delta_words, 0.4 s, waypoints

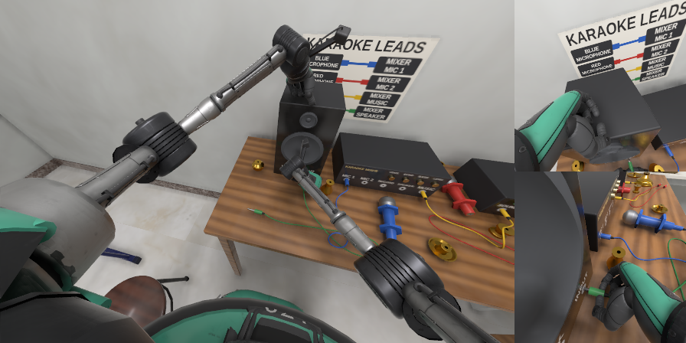R 198 567 457, -5 83 55, 93 23 -28, 2, tips 17 34 106, 18 58 108, 7 45 63, -10 43 56, -22 42 51. L 170 262 534, 40 92 -2, -10 2 -100, 5, tips 19 -33 102, 18 -63 104, 7 -44 69, -10 -40 61, -21 -40 55. Base. Head 14 45. Camera 595, -1 74 67, 100 1 0

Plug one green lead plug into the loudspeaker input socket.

R right 5 away 18 tipaway 0 close 2t502521488i505478485m500500499r500499501l500500500 L down 20 away 3 tipnear 1 tipleft 1 open 6t498505504i499497503m500500499r500499498l500500500
